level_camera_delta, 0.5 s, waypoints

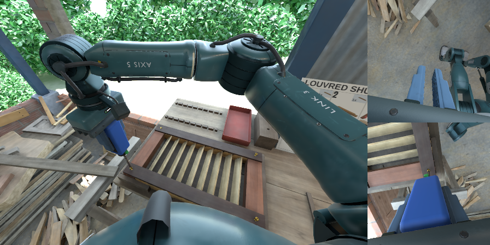R -186 282 236, 0 100 0, -32 0 -95, 42. L -415 284 86, 1 100 0, 99 -1 15, 13. Base. Head -9 43. Camera 489, 0 68 73, 100 0 0

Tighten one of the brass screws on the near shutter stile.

R500512500499500500490 L499500501500500500500 B500500500
